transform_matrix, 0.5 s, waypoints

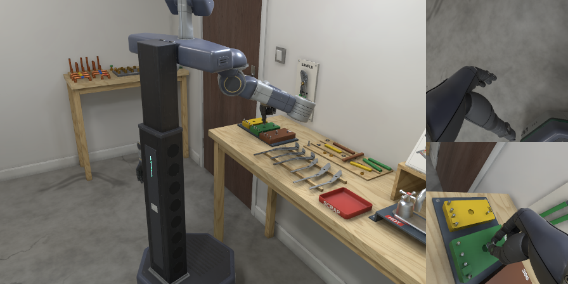R 494 -62 923, 6 2 -100, 90 43 6, 0, tips 15 36 124, 16 53 126, 6 45 63, -10 43 56, -22 41 51. L 107 468 496, -9 -47 -88, -15 -87 48, 96, tips 15 12 123, 21 -106 124, 4 -106 125, -13 -107 122, -28 -104 102. Base. Camera -947 -1185 1612, 63 66 -41, 72 -69 0
right matrix: -0.432 0.900 0.062 0.494 0.902 0.431 0.020 -0.062 -0.008 0.064 -0.998 0.923; gripper: 0.000; thumb: 0.015 0.036 0.124; index: 0.016 0.053 0.126; middle: 0.006 0.045 0.063; ring: -0.010 0.043 0.056; little: -0.022 0.041 0.051
left matrix: 0.985 -0.146 -0.090 0.107 -0.171 -0.865 -0.471 0.468 -0.009 0.479 -0.878 0.496; gripper: 0.096; thumb: 0.015 0.012 0.123; index: 0.021 -0.106 0.124; middle: 0.004 -0.106 0.125; ring: -0.013 -0.107 0.122; little: -0.028 -0.104 0.102
base: 0.000 0.000 0.000

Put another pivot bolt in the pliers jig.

right matrix: -0.295 0.953 0.077 0.493 0.956 0.293 0.034 -0.064 0.010 0.084 -0.996 0.907; thumb: 0.017 0.048 0.121; index: 0.018 0.041 0.121; little: -0.021 0.041 0.051
left matrix: 0.985 -0.146 -0.090 0.107 -0.171 -0.866 -0.471 0.468 -0.009 0.479 -0.878 0.495
